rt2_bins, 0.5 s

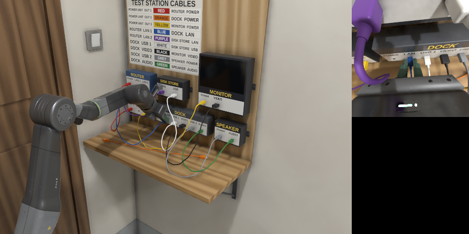R 749 55 910, 71 1 -70, 1 -100 0, 14. Base. Camera -201 -777 1426, 72 58 -37, 63 -78 0

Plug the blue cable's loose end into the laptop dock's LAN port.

0 128 128 128 128 128 128 194 128 128 128
